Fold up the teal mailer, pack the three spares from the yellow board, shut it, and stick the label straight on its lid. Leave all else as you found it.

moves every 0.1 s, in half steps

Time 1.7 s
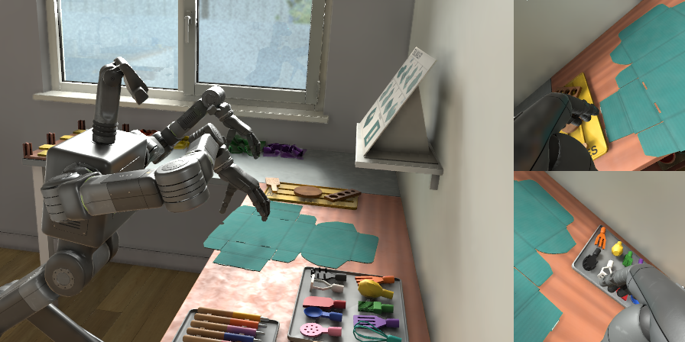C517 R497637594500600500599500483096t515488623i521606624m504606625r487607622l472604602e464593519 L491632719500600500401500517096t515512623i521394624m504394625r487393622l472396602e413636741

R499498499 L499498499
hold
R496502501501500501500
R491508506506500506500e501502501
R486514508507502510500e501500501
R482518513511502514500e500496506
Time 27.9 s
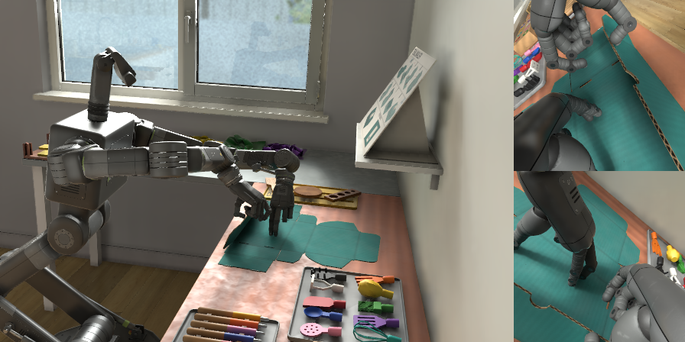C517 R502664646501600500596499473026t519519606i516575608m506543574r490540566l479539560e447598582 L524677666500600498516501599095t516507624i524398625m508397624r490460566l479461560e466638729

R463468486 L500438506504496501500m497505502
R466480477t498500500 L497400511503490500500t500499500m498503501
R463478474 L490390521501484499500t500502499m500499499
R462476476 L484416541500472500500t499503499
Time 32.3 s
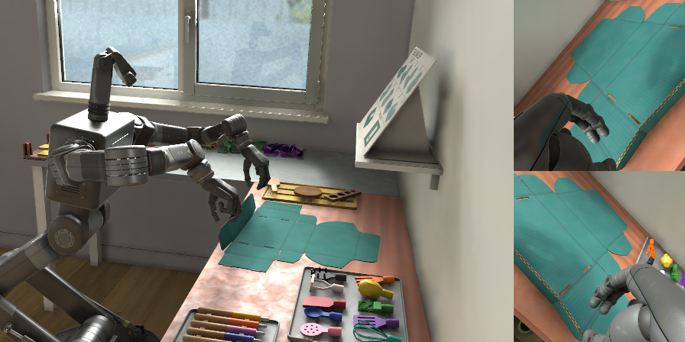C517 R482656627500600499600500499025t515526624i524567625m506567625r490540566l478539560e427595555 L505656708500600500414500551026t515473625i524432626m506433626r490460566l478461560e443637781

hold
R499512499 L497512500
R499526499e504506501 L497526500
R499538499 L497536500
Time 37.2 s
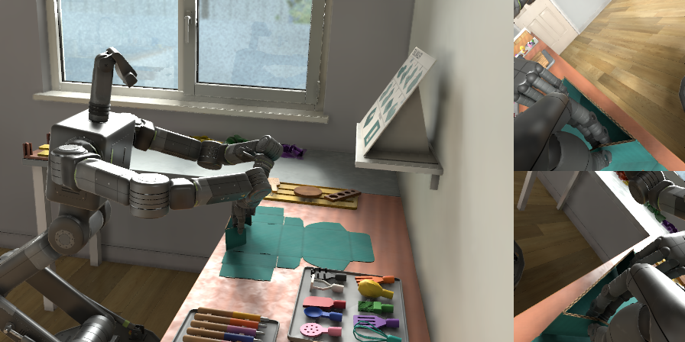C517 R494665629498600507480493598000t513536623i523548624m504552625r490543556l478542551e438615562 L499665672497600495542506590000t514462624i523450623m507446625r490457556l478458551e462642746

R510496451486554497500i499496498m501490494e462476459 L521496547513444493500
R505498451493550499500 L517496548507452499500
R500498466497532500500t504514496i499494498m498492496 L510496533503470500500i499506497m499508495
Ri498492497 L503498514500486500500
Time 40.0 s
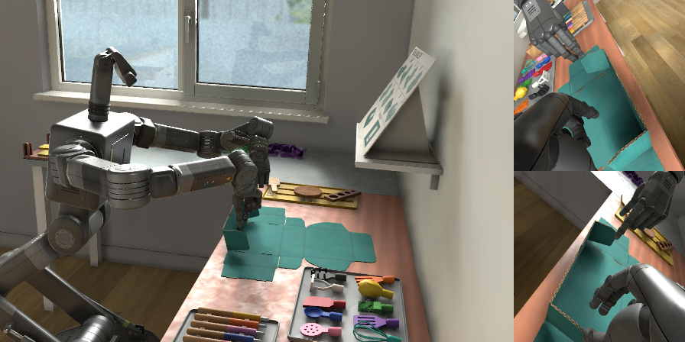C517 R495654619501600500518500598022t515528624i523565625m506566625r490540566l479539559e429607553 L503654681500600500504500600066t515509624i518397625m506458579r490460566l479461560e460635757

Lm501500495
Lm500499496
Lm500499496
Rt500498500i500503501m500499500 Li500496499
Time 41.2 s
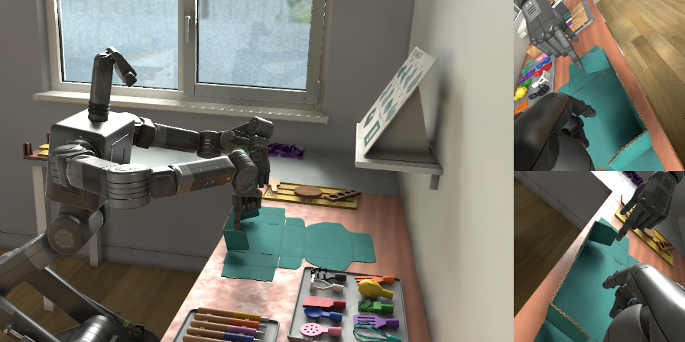C517 R495654619501600500518500598072t516488623i515605624m506544576r490540566l478539560e429607553 L503654681500600500504500600071t515512623i515394624m506457574r490460566l479461560e460635757

R510498496500502500500t500509502i500490502e506498506 L510498504499498499500t501491501i500504501
R541502479504510499500t500514502i500485502e515504513 L545500512494492497500t501486502i500509502
R574504461509516497500t500515499i500483496e523510520 L581504519490486499500t501485499i500513501
R589508451511518497500t500512496i500488492e530518527 L599506523489482500500t500487493i500514496
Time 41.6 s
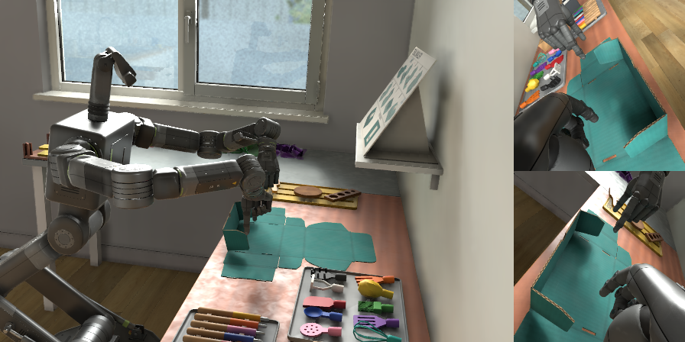C517 R505655614502600504525496597048t516502624i515588623m506543574r490540566l478539560e431607555 L513655683500600496498504600051t516497624i515406625m506457574r490460566l479461560e461635756

R592506448511520497500t499509490i500489484 L599506523489482500500t500488486i500512492
R591506450510520496500t500512484i501489486 L600506525489482497500t500489484i500512485
R585512452509518497500t500510486 L593512523490482496500t501490488i501511486
R575532457507516496500i501497497 L585532520490482496500t500494494i501509490
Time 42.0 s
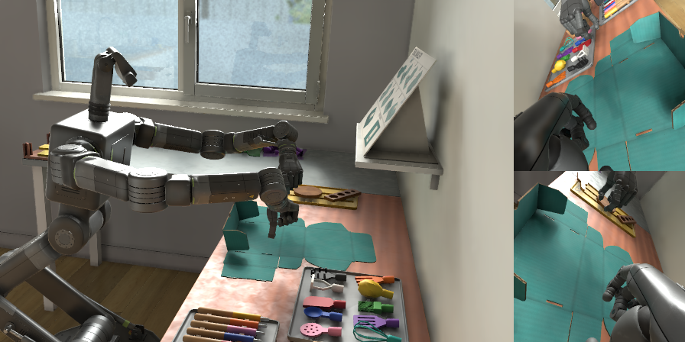C517 R523657604504599511537489592029t516516608i516576608m506543574r490540566l478539560e438612562 L533657687502599489486511598028t516483607i516423609m506457574r490460566l479461560e464633749

R561556465506514497500t500504497i500498500 L568554517492486497500i500503496
R535580479t500499501i500499500 L541580510496492499500t500498499i500500499
R513582493501504499500t500503500i500495499m500500499r500500499l500500499e515542527 L516582504t500496499i500501499m500500499r500499499l500500499
R499554499t501502499i500500499m501500500r500500501l501500500 L499554501t500499500i500501500m500499500r500499500l500501500
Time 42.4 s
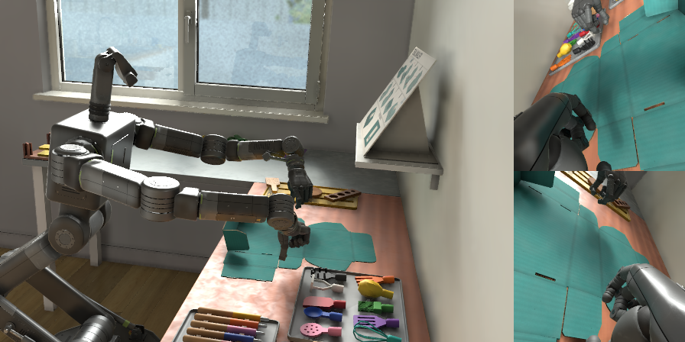C517 R530672601505599513542486590025t516518607i517573607m506543574r490540565l478539559e443620570 L541672689503599486481514597024t516480606i516425607m506457574r490460565l479461559e465636743

R497518500i500501500 L496518501t500498500i500504499m500500499r500500499l500500499
Rm500500501r500500501 Lt500502501i500500501
Lm500500501r500500501l500499500
L497500500m500500501l500500501
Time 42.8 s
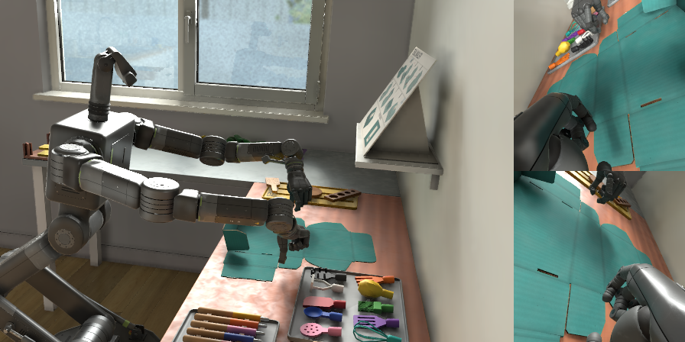C517 R530673601506599513542486590024t517519606i516575607m506543574r490540566l479539560e443621570 L540673689503599486481514597024t516480607i516426608m506457573r490460565l479461559e464637743

R497516500 L497518500
R497540500 L497540500500498500500
R499548501 L497550500
R499538504 L496538499
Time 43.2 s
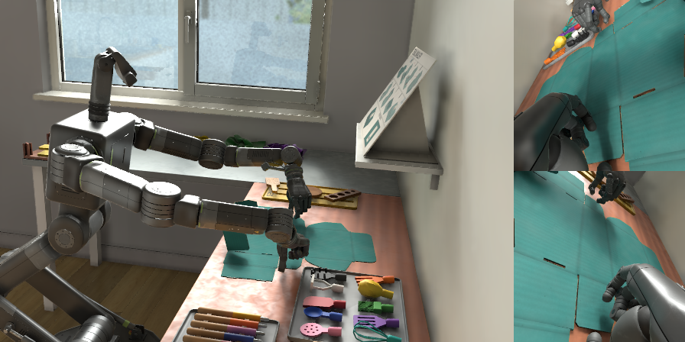C517 R530680601505599513542486590025t517519606i516575607m506543574r490540566l479539560e444625572 L540680689503599486480514597025t516481607i516425608m506456574r490460566l479461560e464640742

R497520508 L496520493
R496508513499500499500 L494506489
R497502517 L494506483
R500502520 L496504482t501500500
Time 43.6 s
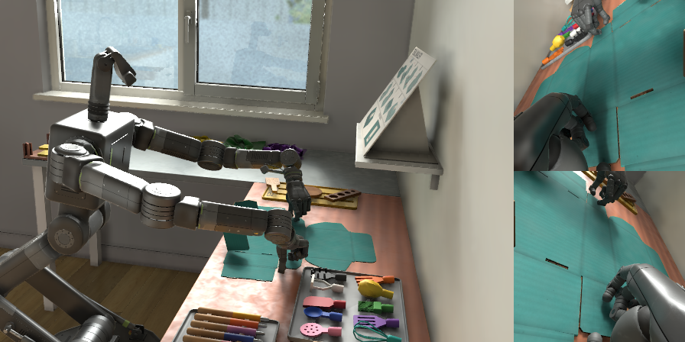C517 R530682603506599512542487590025t516519606i516575607m506543574r490540566l479539560e444626572 L540681687504599487480514597025t515481606i516425608m506456574r490460566l479461560e464641741

R501494516 L496496484501500501500
R500482514499500501500t501500500 L497486486501500501500
R500470517499500501500 L496472484503500503500t502498500
R498458521496498501500t501503499 L494458480504502501500e510474493
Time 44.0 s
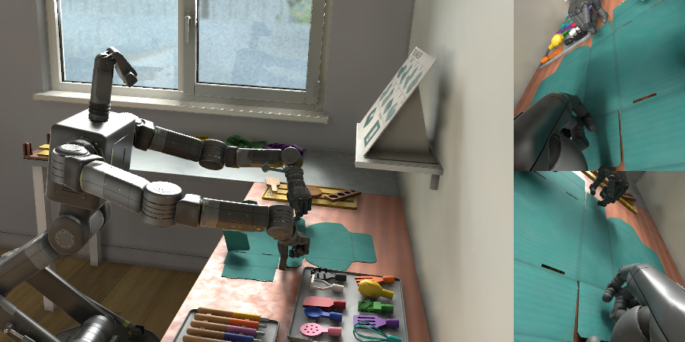C517 R530680604505599510542488590028t516516608i516575607m506543574r490540566l479539560e444625572 L540680686502599488480512597028t515484608i516425608m506456574r490460566l479461560e464640740

R497452528494498503500e510466510 L492450474506502500500t503496498e511470489
R498450535494500503500t502505498 L492450466506500500500t503494497e511470483
R504454547494504503500 L492454455507494501500t504494497
R505462557493512504500t504506498 L490462445508488503500t505494497
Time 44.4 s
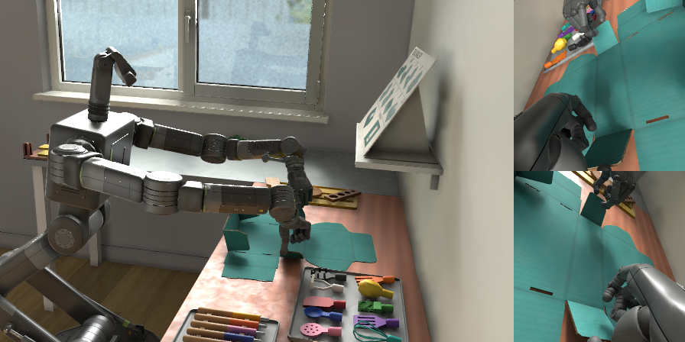C517 R531669608504600505544493590027t515517607i516575607m506543574r490540566l479539560e445618573 L540669682502600494478506597026t515482606i516425608m506456574r490460566l479461560e466634739

R508474562493520507500t504506498 L492476438508480503500t504494498
R511490565493530507500t505505498 L493492433507470504500
R511506562493536507500 L496508436507464504500
R510518558493538504500 L497518441507462504500t503501501
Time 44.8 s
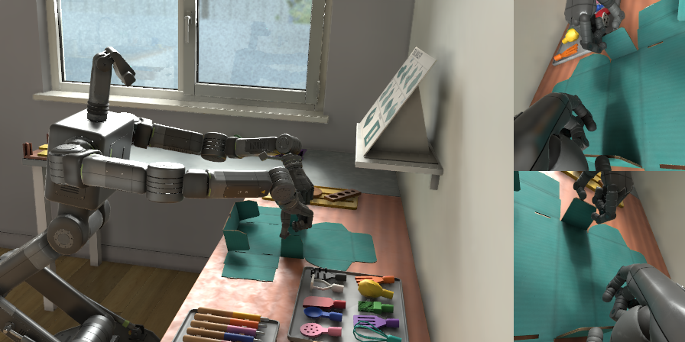C517 R533665620500600500561500579019t519525603i516575607m506543574r490540566l479539560e447612577 L539665670500600499460501591018t519474603i516425608m506456574r490460566l479461560e468631734

R510528552494538506500t502498502e507478521 L499528448510460504500
R510532547494538506500t499496503 L499532453508460506500t500505503
R508524545496534504500t499497502 L495526455506466503500t500504502
R503532542494528503500t498497501 L492532460504472501500t499503502
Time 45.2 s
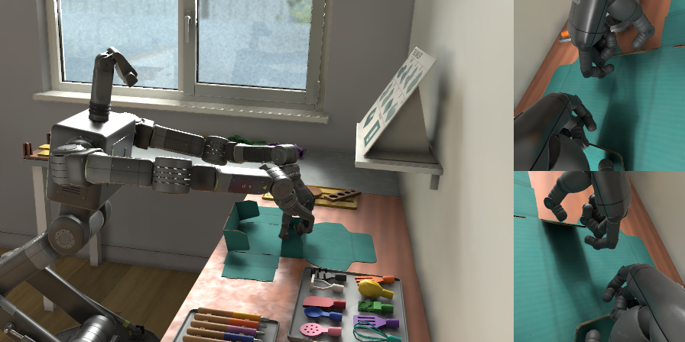C517 R535672629495600497578506563023t519521606i516575607m506543574r490540566l479539560e449608582 L539672661496600504439494579024t519480606i516425608m506456574r490460566l479461560e468632728

R501544535496520501500t498498501 L492546466504482501500t498503501
R501550530 L496550473
R500526511501494499500t498499500 L497526489499506499500t498501500
R494488494504480496500 L497488508496520496500
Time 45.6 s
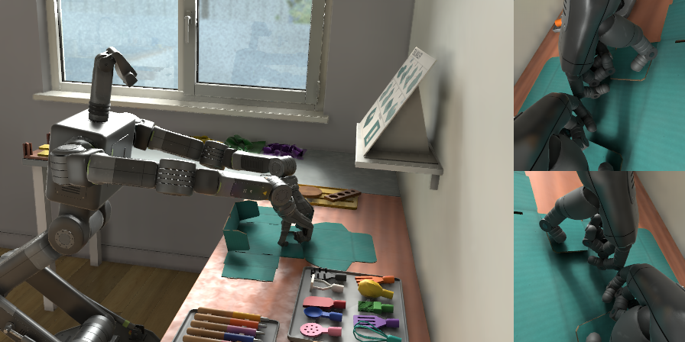C517 R536680633495600496581507558024t517519607i516574607m506543574r490540566l479539560e451611586 L539680657495600505435493576025t517482607i516426608m506456574r490460566l479461560e467636724

R490454484506470494500i500501500 L494454517494530494500
R487444479504466493500 L493444524494534494500
R489444474506466494500t501500500e493500482 L496444527493534496500t500499500
R490444473506466494500e490496484 L497444531492532497500
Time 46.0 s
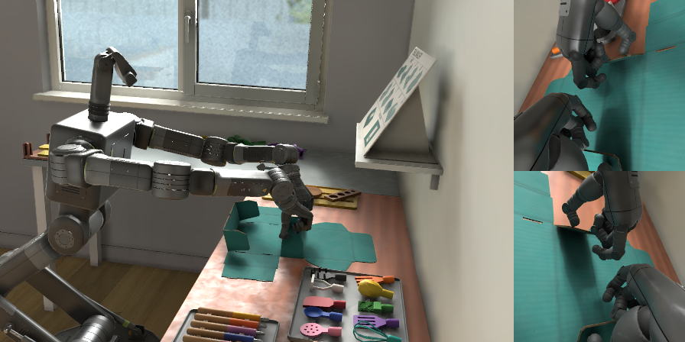C517 R534669628500600499565501576025t516518606i516575607m506543574r490540566l479539560e449611581 L538669661500600501455499589026t516482607i516425608m506456574r490460566l479461560e468633728

R490444473506468494500t501501500 L497444528492532497500
R489444474507468496500 L497442528492532497500
R489458480506478497500 L496458521496524499500
hold
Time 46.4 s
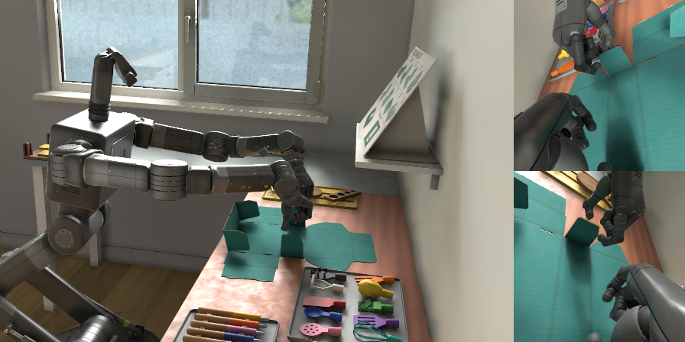C517 R533660624502600503550496586025t516519606i516575607m506543574r490540566l479539560e448611579 L538660666501600497472504596025t516481607i516425608m506456574r490460566l479461560e468629730

R497494497500496500500 L497494503
R499498501 L497498500500500500500
hold
hold
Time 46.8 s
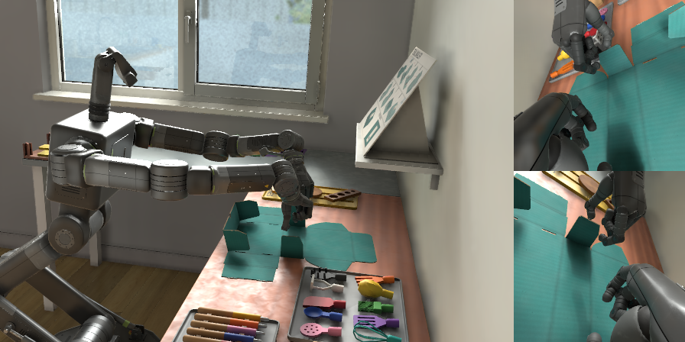C517 R533660624502600503549496587025t516519606i516575607m506543574r490540566l479539560e448611579 L538660666501600497472504596025t516481607i516425608m506456574r490460566l479461560e468629730

R475494460501492499500 L486496548496508499500e497506542
R454492419506482497500 L474494590493518499500
R440490391509478497500 L467494623490524499500
R438492395510476496500e455514432 L464492617489526500500
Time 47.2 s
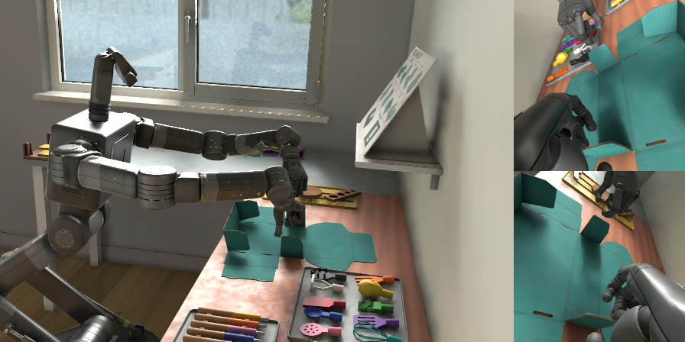C517 R525659609503600507539492592025t516519606i516575607m506543575r490540566l479539560e442612568 L533659682502600492484508598025t517481607i516425608m506456574r490460566l479461560e466632742

R437496396509476497500e455510440 L464496620489524500500
R434502399509478497500e452512443 L461500617492522500500
R428514408506484500500e449518443 L453514611494516500500
R424530418504490501500e440522442 L447530600497510500500
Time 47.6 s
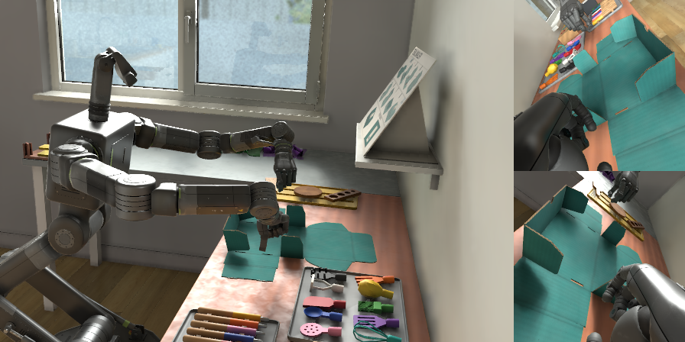C517 R514660592504599512527487595025t516519606i516575607m506543575r490540566l479539560e432614555 L527660701501599487496514599025t516481607i516425608m506456574r490460566l479461560e459635758

R437560442501496501500e451530456 L453562572
R459578464e468536476 L469580545499502501500
R480562486e490526493 L483562520
L496526507
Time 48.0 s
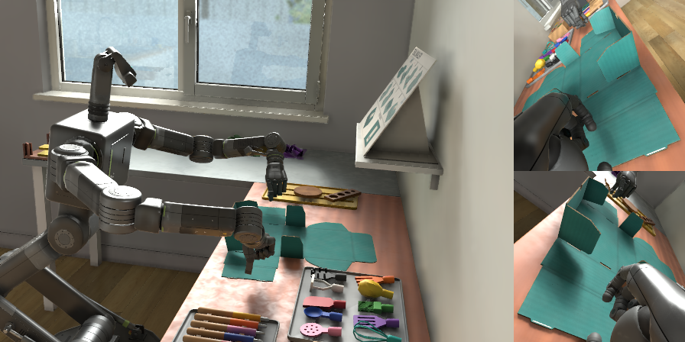C517 R505673584503599513526486596025t516519606i516575607m506543575r490540566l479539560e424620549 L520673712500599485498515599025t517481607i516425608m506456574r490460566l479461560e452643767

L499500501
hold
hold
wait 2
R500498503
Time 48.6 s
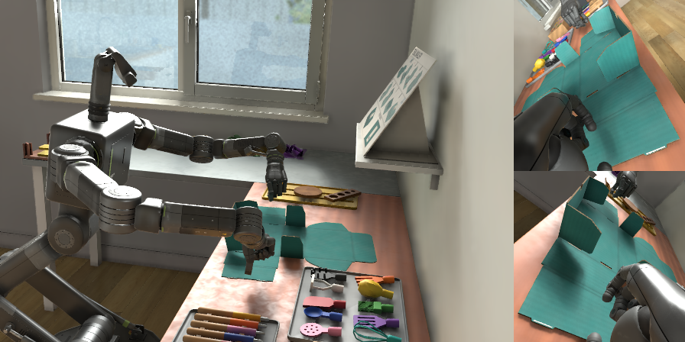C517 R505673584503599513526486596025t516519606i516575607m506543575r490540566l479539560e424620549 L520673712500599486498514599025t517481607i516425608m506456574r490460566l479461560e452643768

hold
hold
hold
R500522497 L499522499
R501546493 L500544497501500499500
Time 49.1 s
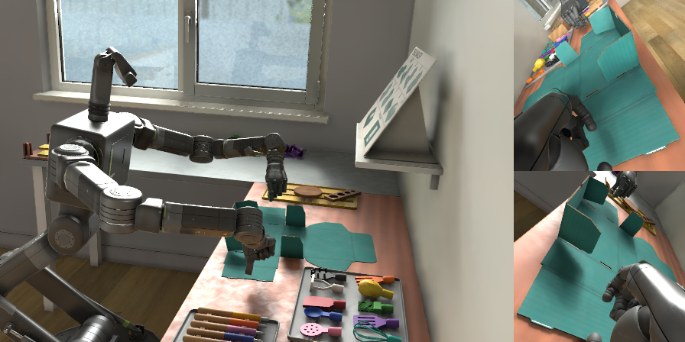C517 R505673584503599513526486596025t516519606i516575607m506543575r490540566l479539560e424621549 L520673712500599486498514599025t517481607i516425608m506456574r490460566l479461560e451643767

R501552496 L499550496
R500536500 L499534496
R500514508 L497516491
R500504514 L496504487
